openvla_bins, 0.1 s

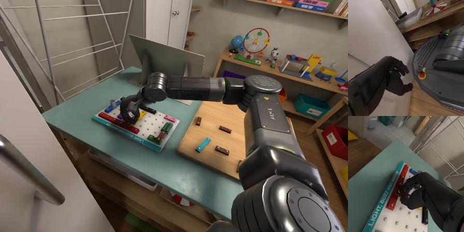R -180 15 608, -15 73 67, -88 -41 25, 15, tips 15 31 124, 24 60 126, 7 62 125, -10 42 56, -22 42 51. L -247 790 289, -5 63 77, 19 77 -61, 31, tips 15 -23 124, 21 -70 126, 4 -70 125, -12 -71 122, -28 -73 109. Base. Head -45 34. Camera 1246, 14 -74 -66

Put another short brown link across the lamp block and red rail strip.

128 129 129 128 128 128 1 128 128 128 128 128 128 128 128 128 128 128 128 128 128 128 128 128 128 128 128 128 82 128 128 128 128 128 128 128 128 128 128 128 128 128 128 128 128 128 128 128 128
